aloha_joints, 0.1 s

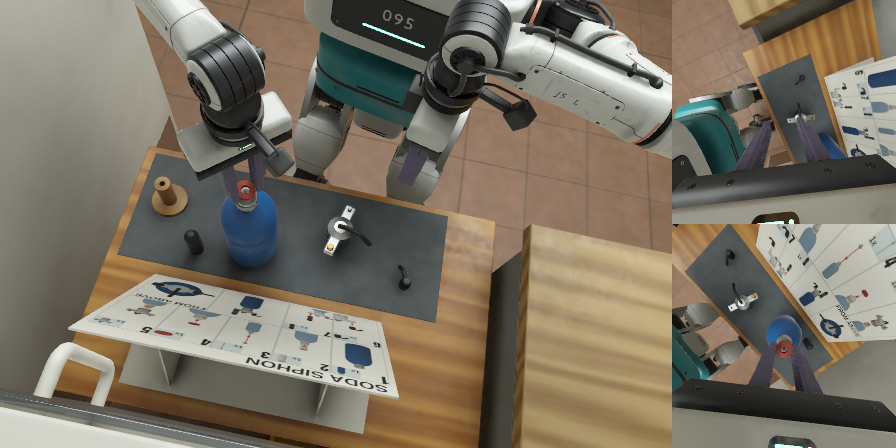R joints 127 28 -110 97 -58 86 9, 434 -115 245, 0 0 -100, 80 -60 0, 28. L joints 122 34 -85 118 124 -96 -6, 306 100 277, 0 0 -100, 100 -5 0, 48. Torso joints 307. Base. Camera 719 73 931, -38 -6 -92, -37 92 10
[2.125, 0.588, -1.487, 2.063, 2.167, -1.682, -0.096, 0.37, 2.218, 0.496, -1.913, 1.697, -1.013, 1.506, 0.152, 0.22, 0.307, 0.000, 0.000, 0.000]

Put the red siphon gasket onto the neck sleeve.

[2.127, 0.588, -1.486, 2.060, 2.170, -1.685, -0.097, 0.37, 2.227, 0.492, -1.938, 1.705, -1.007, 1.484, 0.147, 0.21, 0.305, 0.000, 0.000, 0.000]
